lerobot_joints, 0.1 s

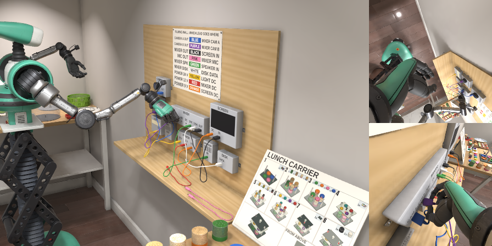R joints 42 22 -3 75 -10 -83 86, 641 -442 218, 50 9 -86, 10 -99 -4, 7, tips 14 31 107, 19 62 109, 6 44 66, -10 42 58, -22 41 53. L joints -21 83 44 120 117 -75 134, 406 254 408, 35 -91 -21, -10 -25 96, 20, tips 15 -29 124, 21 -64 125, 4 -65 125, -12 -65 122, -28 -67 109. Torso joints 389. Base. Camera -285 -2025 737, 51 82 -28, 85 -53 1
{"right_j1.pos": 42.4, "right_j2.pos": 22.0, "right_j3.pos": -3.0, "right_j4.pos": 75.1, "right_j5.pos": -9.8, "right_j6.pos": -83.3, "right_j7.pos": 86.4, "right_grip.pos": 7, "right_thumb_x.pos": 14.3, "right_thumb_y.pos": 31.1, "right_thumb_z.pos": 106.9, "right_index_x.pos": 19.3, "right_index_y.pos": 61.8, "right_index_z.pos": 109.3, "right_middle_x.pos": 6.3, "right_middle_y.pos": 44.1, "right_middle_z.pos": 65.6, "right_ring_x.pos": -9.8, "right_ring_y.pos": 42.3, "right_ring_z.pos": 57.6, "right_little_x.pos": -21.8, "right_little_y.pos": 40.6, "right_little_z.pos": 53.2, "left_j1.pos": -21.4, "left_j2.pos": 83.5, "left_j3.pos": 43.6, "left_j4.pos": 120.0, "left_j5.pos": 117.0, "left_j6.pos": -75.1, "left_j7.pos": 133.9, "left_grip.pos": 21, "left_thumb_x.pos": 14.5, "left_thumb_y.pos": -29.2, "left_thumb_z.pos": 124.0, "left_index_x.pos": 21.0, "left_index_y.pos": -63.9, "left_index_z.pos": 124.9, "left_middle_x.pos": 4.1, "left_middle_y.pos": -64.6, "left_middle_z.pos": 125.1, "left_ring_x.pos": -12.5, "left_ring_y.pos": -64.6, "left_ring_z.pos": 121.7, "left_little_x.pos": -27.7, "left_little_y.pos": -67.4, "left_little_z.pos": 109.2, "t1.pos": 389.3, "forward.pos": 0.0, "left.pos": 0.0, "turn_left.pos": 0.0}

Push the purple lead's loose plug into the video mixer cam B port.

{"right_j1.pos": 42.6, "right_j2.pos": 22.0, "right_j3.pos": -3.0, "right_j4.pos": 74.8, "right_j5.pos": -9.9, "right_j6.pos": -83.2, "right_j7.pos": 86.5, "right_grip.pos": 16, "right_thumb_x.pos": 17.3, "right_thumb_y.pos": 24.6, "right_thumb_z.pos": 106.4, "right_index_x.pos": 17.7, "right_index_y.pos": 69.5, "right_index_z.pos": 107.7, "right_middle_x.pos": 6.3, "right_middle_y.pos": 43.4, "right_middle_z.pos": 72.7, "right_ring_x.pos": -9.9, "right_ring_y.pos": 39.9, "right_ring_z.pos": 62.0, "right_little_x.pos": -21.1, "right_little_y.pos": 39.6, "right_little_z.pos": 58.4, "left_j1.pos": -21.4, "left_j2.pos": 83.7, "left_j3.pos": 43.5, "left_j4.pos": 119.9, "left_j5.pos": 117.1, "left_j6.pos": -75.0, "left_j7.pos": 133.8, "left_grip.pos": 21, "left_thumb_x.pos": 14.6, "left_thumb_y.pos": -29.0, "left_thumb_z.pos": 124.0, "left_index_x.pos": 21.0, "left_index_y.pos": -64.0, "left_index_z.pos": 124.9, "left_middle_x.pos": 4.1, "left_middle_y.pos": -64.6, "left_middle_z.pos": 125.1, "left_ring_x.pos": -12.5, "left_ring_y.pos": -64.6, "left_ring_z.pos": 121.7, "left_little_x.pos": -27.6, "left_little_y.pos": -67.2, "left_little_z.pos": 109.2, "t1.pos": 389.3, "forward.pos": 0.0, "left.pos": 0.0, "turn_left.pos": 0.0}
